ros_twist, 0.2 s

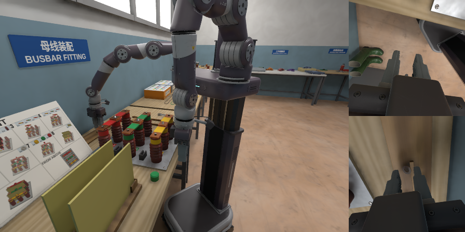R 537 -377 896, 1 1 -100, 69 -72 0, 26. L 324 226 983, 0 1 -100, -70 -72 0, 27. Base. Camera 618 631 1351, -49 -78 -39, -85 53 1

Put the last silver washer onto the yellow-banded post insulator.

right_twist: {linear: {x: 0.003, y: -0.002, z: 0.004}, angular: {x: -0.04, y: 0.05, z: 0.00}}
right_gripper: {position: 0.026}
left_twist: {linear: {x: 0.000, y: 0.000, z: 0.000}, angular: {x: 0.00, y: 0.00, z: 0.00}}
left_gripper: {position: 0.027}
cmd_vel: {linear: {x: 0.000, y: 0.000}, angular: {z: 0.00}}
